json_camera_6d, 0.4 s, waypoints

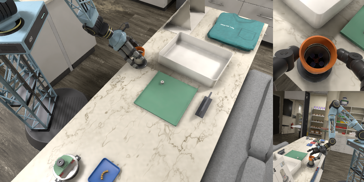R 5 -226 1045, 78 37 51, 7 76 -65, 61, tips 0 -44 176, 30 100 174, 0 41 178, -30 100 174. Camera 808, -2 -59 -80
{"arm": {"position": [0.005, -0.226, 1.045], "rotation": [0.622, -0.542, -0.565, 0.068, 0.756, -0.651], "gripper": 0.061, "thumb": [0.000, -0.044, 0.176], "index": [0.030, 0.100, 0.174], "middle": [0.000, 0.041, 0.178], "ring": [-0.030, 0.100, 0.174]}}

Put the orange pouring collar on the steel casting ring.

{"arm": {"position": [0.005, -0.219, 1.053], "rotation": [0.622, -0.543, -0.565, 0.068, 0.756, -0.651], "gripper": 0.047, "thumb": [0.000, -0.039, 0.175], "index": [0.030, 0.100, 0.174], "middle": [0.000, 0.032, 0.176], "ring": [-0.030, 0.100, 0.174]}}
